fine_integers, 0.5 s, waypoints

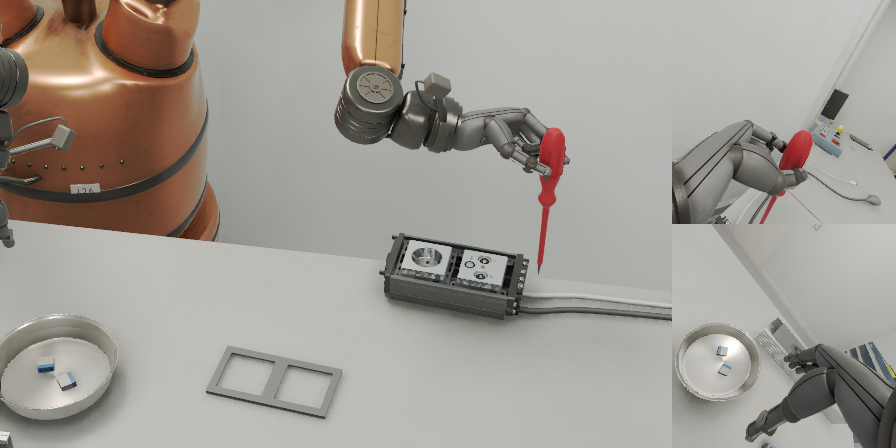R 595 113 142, 0 0 -100, 100 0 0, 81, tips 13 -10 103, 18 89 104, 3 90 105, -11 90 102. L 426 723 241, 54 79 -29, 82 -57 0, 13, tips 16 -20 105, 15 -53 106, 5 -38 52, -8 -37 47. Camera 1452 640 987, -76 -12 -64, -16 99 0
59527,11276,14220,22210,22214,-1,8060,1251,-1033,10330,1776,8897,10428,329,8962,10529,-1056,8988,10218,42622,72343,24092,-19105,-10087,-14177,1263,1558,-2006,10471,1548,-5273,10612,533,-3786,5237,-835,-3660,4712

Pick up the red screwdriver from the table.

59520,11290,14223,22210,22214,6,8060,1251,-1032,10330,1776,8896,10428,329,8961,10529,-1056,8988,10219,42534,70700,22664,-19109,-10094,-14177,0,1653,-4312,9769,1710,-2990,9577,531,-3793,5237,-834,-3669,4715
